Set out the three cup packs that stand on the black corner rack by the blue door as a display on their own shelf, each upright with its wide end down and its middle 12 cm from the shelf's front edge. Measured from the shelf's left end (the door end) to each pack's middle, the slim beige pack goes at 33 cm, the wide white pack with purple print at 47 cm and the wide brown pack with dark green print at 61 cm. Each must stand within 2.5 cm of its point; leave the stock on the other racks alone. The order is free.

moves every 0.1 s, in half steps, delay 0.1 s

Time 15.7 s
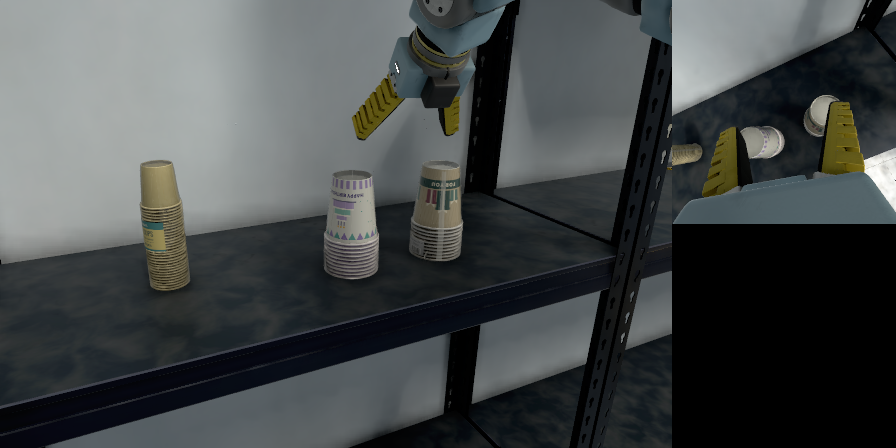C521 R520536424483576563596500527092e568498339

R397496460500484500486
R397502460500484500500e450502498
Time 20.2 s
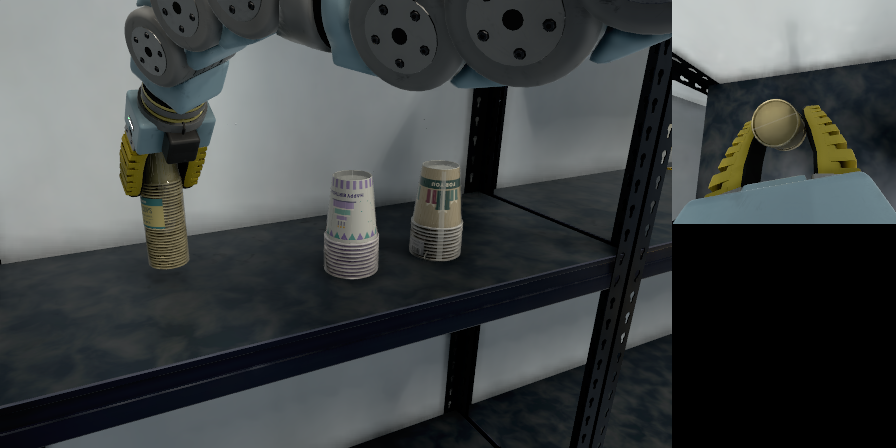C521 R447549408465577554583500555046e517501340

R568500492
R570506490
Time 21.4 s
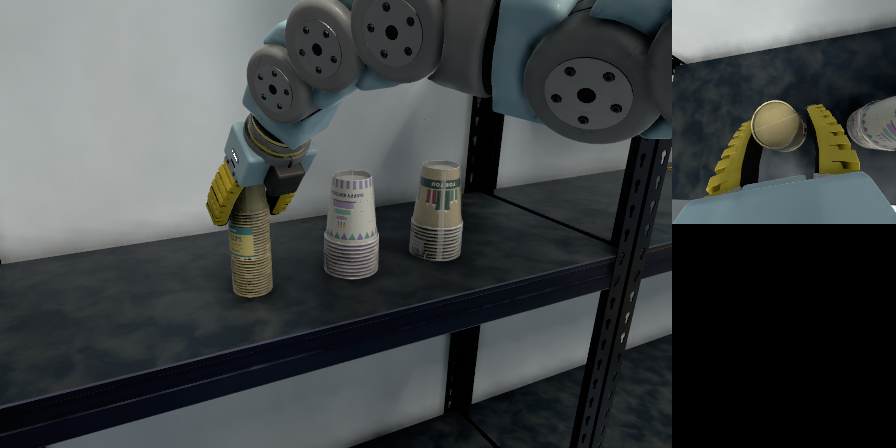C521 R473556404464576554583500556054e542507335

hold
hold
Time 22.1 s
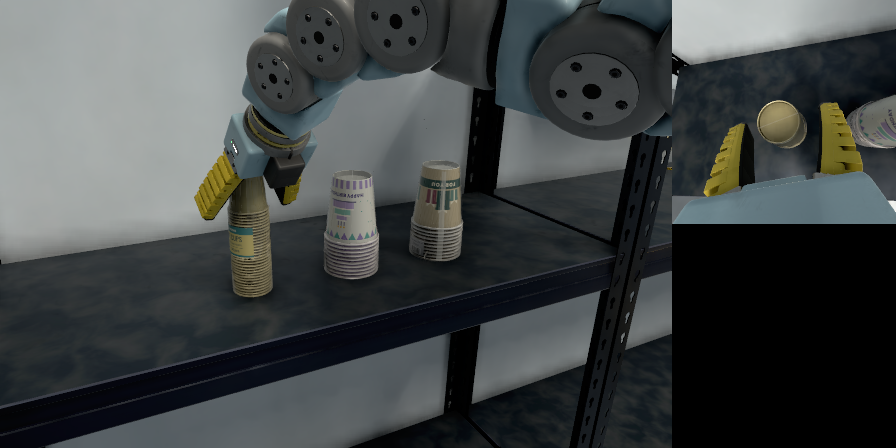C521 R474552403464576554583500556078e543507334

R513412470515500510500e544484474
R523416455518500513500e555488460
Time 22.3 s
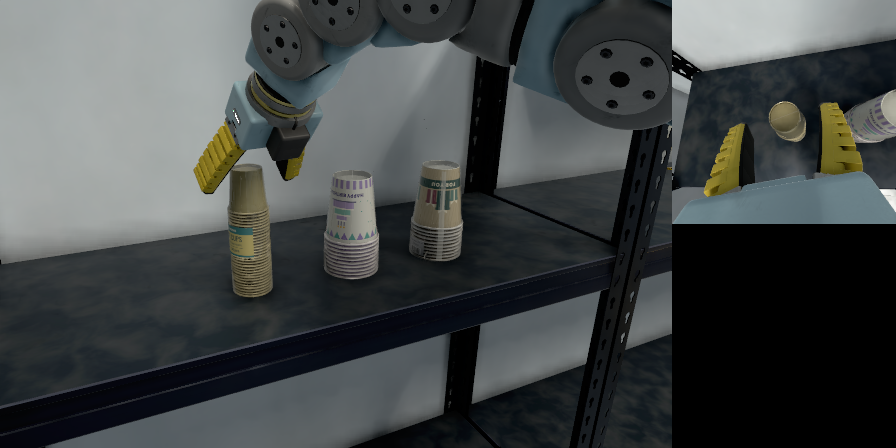C521 R475543400462573557583500556078e546505333

R527420445522500515500
R530434434522500515500
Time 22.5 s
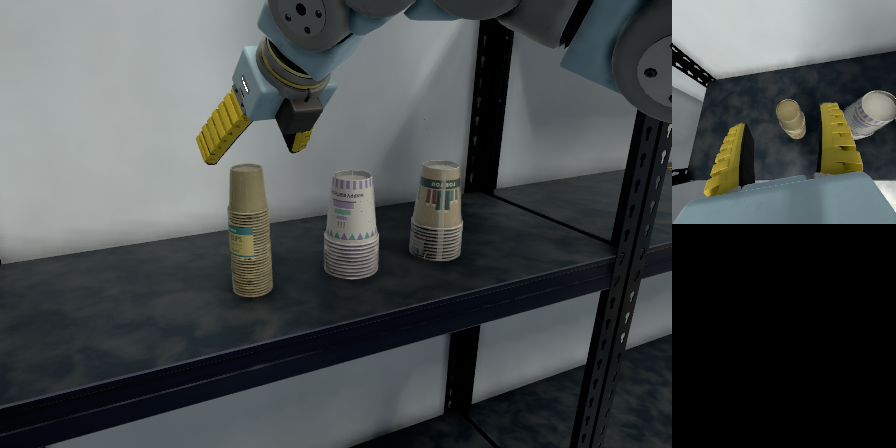C521 R478533394459567562583500556078e552503328

R531448430522500515500
R528462435520500513500
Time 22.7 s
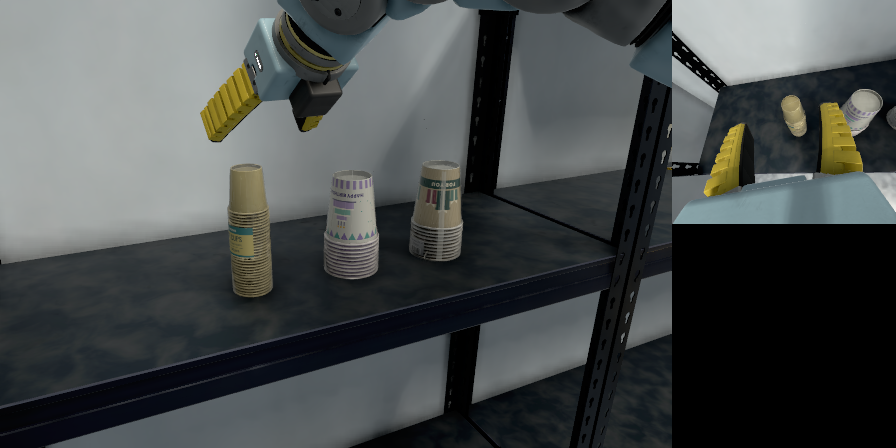C521 R481526386455559567583500556078e558503320

R524478449515500510500
R512488474
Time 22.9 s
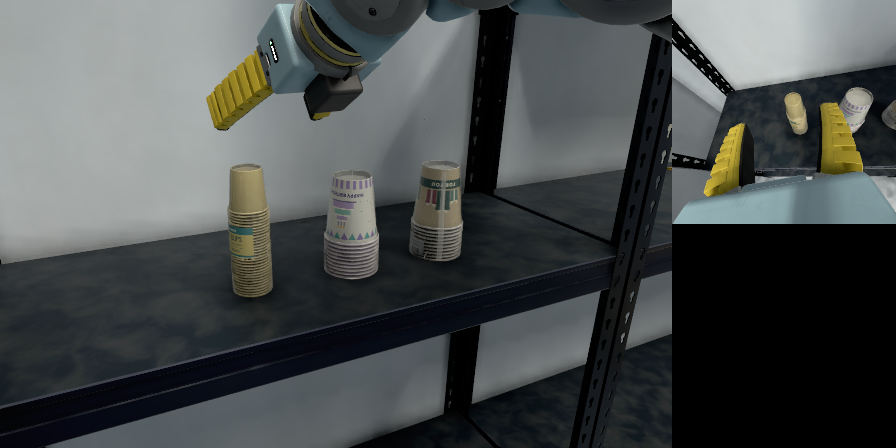C521 R485523379453552571583500555078e564504312

R503496494504500503500
R500500502
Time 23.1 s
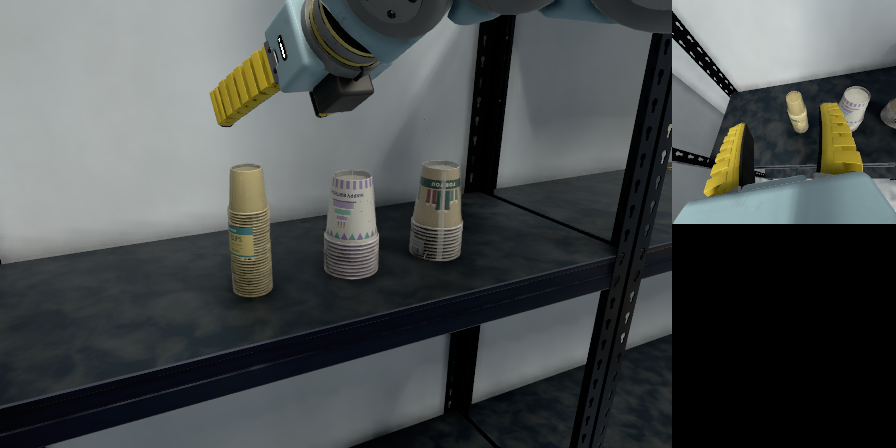C521 R486521377452550572583500555078e566505307

hold
hold
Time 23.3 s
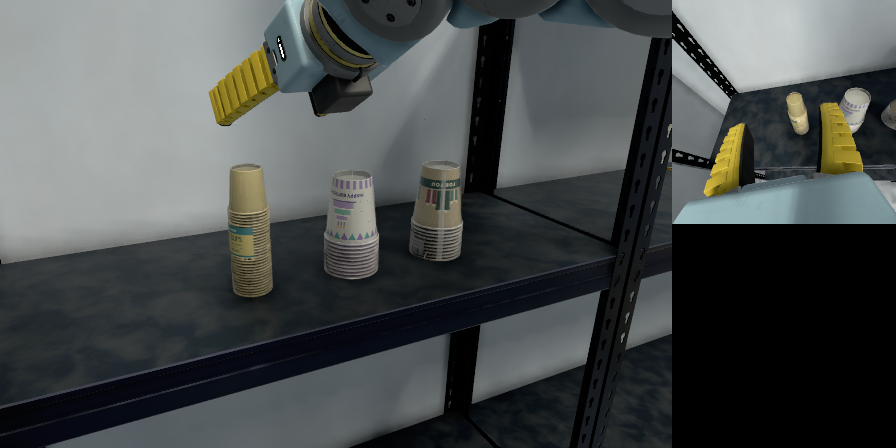C521 R485522377452550572583500555078e567505307

hold
hold
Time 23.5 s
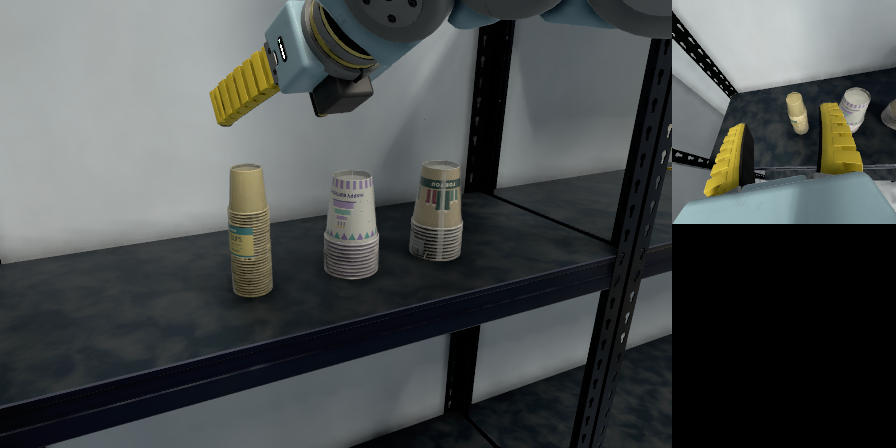C521 R486522377452549572583500555078e567505307

hold
hold
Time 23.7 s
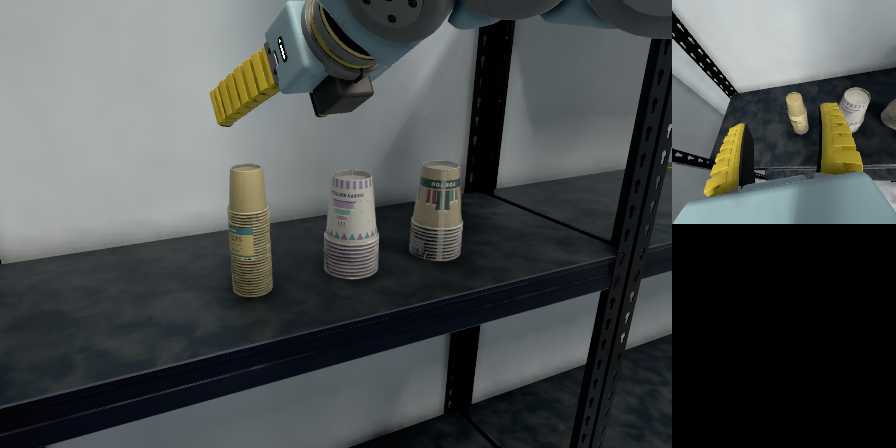C521 R486522377452550572583500555078e567505307

hold
hold
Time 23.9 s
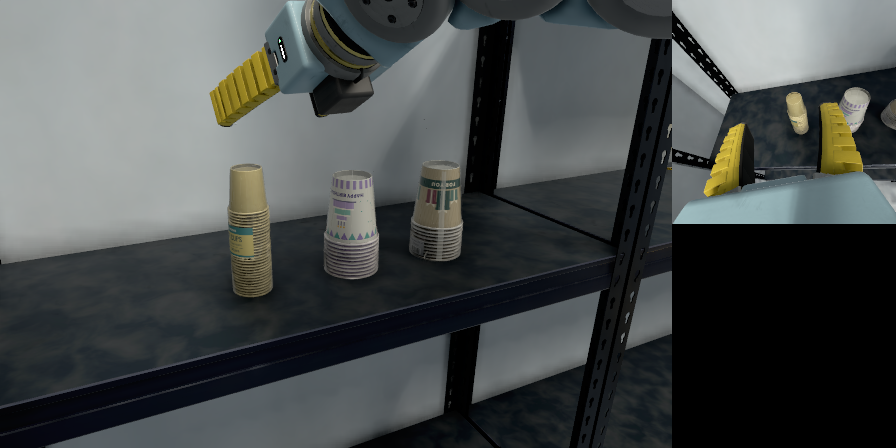C521 R486522377452550572583500555078e567505307

hold
hold
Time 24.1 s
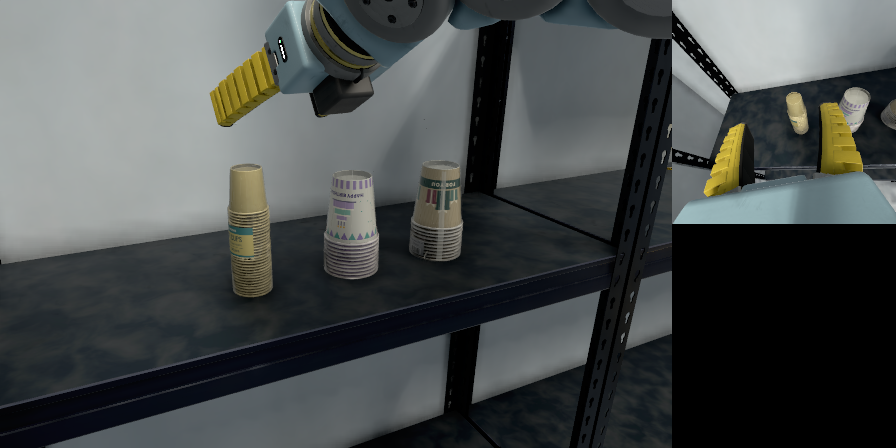C521 R486522377452550572583500555078e567505307

done
